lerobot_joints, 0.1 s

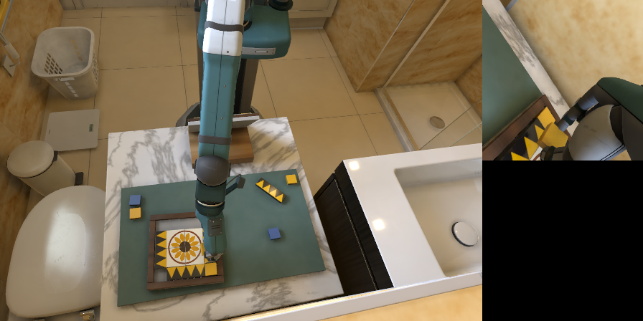R joints 3 56 76 8 -23, 772 -31 80, 8 -23 -97, 96 26 1, 14, tips 16 27 124, 15 67 126, 6 45 62. Torso joints 571. Base. Camera 936 -12 822, -49 7 -87, -1 100 9
{"j1.pos": 2.6, "j2.pos": 56.0, "j3.pos": 75.9, "j4.pos": 8.1, "j5.pos": -22.5, "grip.pos": 15, "thumb_x.pos": 16.2, "thumb_y.pos": 26.7, "thumb_z.pos": 124.4, "index_x.pos": 14.6, "index_y.pos": 67.2, "index_z.pos": 125.7, "middle_x.pos": 6.5, "middle_y.pos": 44.8, "middle_z.pos": 62.3, "t1.pos": 570.8, "forward.pos": 0.0, "left.pos": 0.0, "turn_left.pos": 0.0}

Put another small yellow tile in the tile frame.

{"j1.pos": 5.9, "j2.pos": 60.4, "j3.pos": 67.7, "j4.pos": 11.5, "j5.pos": -22.8, "grip.pos": 0, "thumb_x.pos": 17.0, "thumb_y.pos": 34.2, "thumb_z.pos": 123.0, "index_x.pos": 16.2, "index_y.pos": 59.9, "index_z.pos": 123.9, "middle_x.pos": 6.5, "middle_y.pos": 44.8, "middle_z.pos": 62.3, "t1.pos": 570.8, "forward.pos": 0.0, "left.pos": 0.0, "turn_left.pos": 0.0}
